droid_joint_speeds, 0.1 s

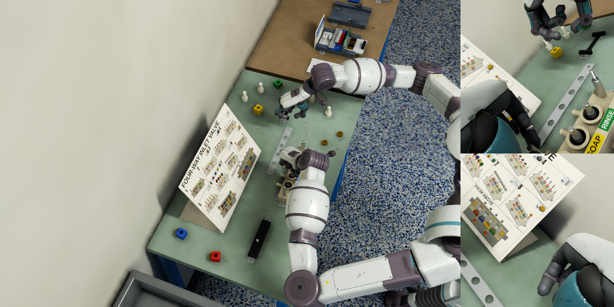R joints 65 55 -40 106 58 -70 16, 739 -300 133, 1 -1 -100, 93 36 1, 13, tips 24 35 133, 26 81 136, 8 55 93. L joints 81 30 -72 115 36 -76 50, 660 -74 97, 8 0 -100, -87 48 -7, 0, tips 24 -44 132, 28 -69 135, 9 -56 79. Torso joints 504. Base. Camera 334 975 1772, 28 -50 -82, -91 -40 -7

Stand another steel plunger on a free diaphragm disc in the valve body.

[0.00, 0.00, 0.00, 0.01, 0.00, 0.00, 0.00, 0.89, 0.000, 0.000, 0.000, 0.000, 0.000, 0.000, 0.000, 0.000, 0.000, -0.11, -0.01, -0.05, -0.05, -0.12, 0.12, -0.04, 1.00, 0.000, 0.000, 0.000, 0.000, 0.000, 0.000, 0.000, 0.000, 0.000, 0.000, 0.000, 0.000, 0.00]
